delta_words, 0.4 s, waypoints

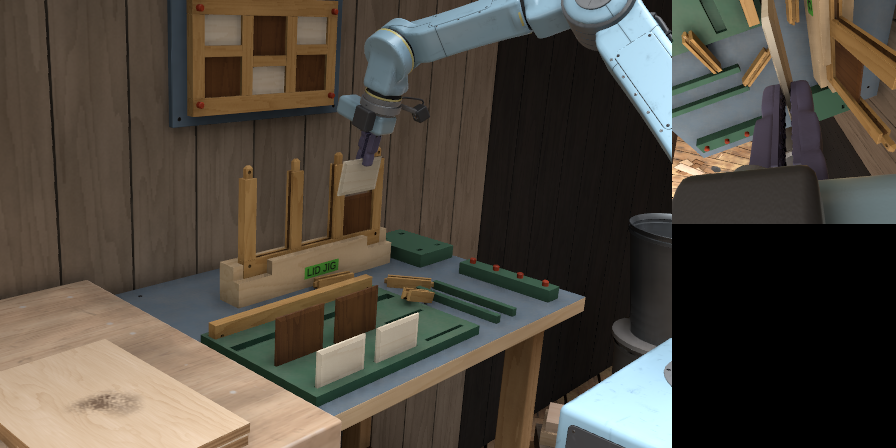R 64 264 1340, -19 96 19, -68 -27 68, 5. Base. Camera 511, 1 28 96, 100 -5 0

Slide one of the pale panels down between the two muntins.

R left 65 up 53 away 77 tipaway 2 tipleft 2 close 5 B500500500
